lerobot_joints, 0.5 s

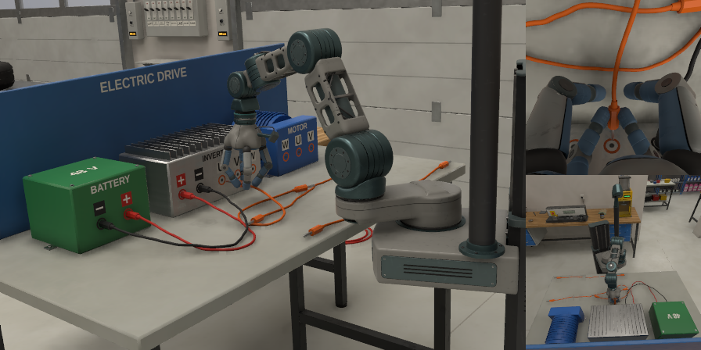R joints -30 64 23 94 -8 62 -54, 560 -129 912, 5 4 -100, 90 44 7, 29, tips 0 -27 155, 32 0 154, 0 21 157, -19 0 157. Torso joints 531. Base. Camera -110 1549 1431, 33 -90 -27, -94 -33 -6
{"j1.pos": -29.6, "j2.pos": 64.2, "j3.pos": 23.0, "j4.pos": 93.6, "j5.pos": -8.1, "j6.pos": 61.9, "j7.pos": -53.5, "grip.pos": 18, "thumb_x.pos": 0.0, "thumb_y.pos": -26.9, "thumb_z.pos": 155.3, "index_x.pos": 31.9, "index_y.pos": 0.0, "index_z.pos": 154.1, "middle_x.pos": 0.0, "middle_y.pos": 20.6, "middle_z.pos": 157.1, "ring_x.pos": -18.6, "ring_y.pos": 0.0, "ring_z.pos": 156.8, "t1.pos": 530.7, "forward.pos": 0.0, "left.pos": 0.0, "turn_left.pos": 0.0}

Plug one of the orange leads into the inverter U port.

{"j1.pos": -27.1, "j2.pos": 60.6, "j3.pos": 26.3, "j4.pos": 88.7, "j5.pos": -8.5, "j6.pos": 63.4, "j7.pos": -52.0, "grip.pos": 8, "thumb_x.pos": 0.0, "thumb_y.pos": -27.1, "thumb_z.pos": 155.4, "index_x.pos": 32.2, "index_y.pos": 0.0, "index_z.pos": 154.2, "middle_x.pos": 0.0, "middle_y.pos": -24.3, "middle_z.pos": 122.1, "ring_x.pos": 24.8, "ring_y.pos": 0.0, "ring_z.pos": 121.9, "t1.pos": 530.7, "forward.pos": -0.1, "left.pos": 0.0, "turn_left.pos": 0.0}
